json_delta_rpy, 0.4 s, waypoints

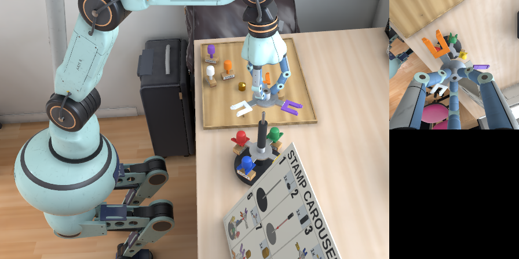R 481 -234 1010, 6 -13 -99, 38 -91 14, 16, tips 0 -15 146, 14 8 146, -15 8 146. Base. Camera 252 -887 1644, 6 67 -74, 98 -17 -7

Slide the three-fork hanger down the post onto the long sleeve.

{"arm": {"position": {"x": -7.9, "y": -14.3, "z": -4.9}, "rotation": {"roll": -0.4, "pitch": 0.4, "yaw": -4.0}, "grip": 0.01, "thumb": {"thumb_x": 0.0, "thumb_y": 7.5, "thumb_z": -3.6}, "index": {"index_x": -10.8, "index_y": -5.8, "index_z": -5.7}, "middle": {"middle_x": 10.9, "middle_y": -5.2, "middle_z": -5.1}}}
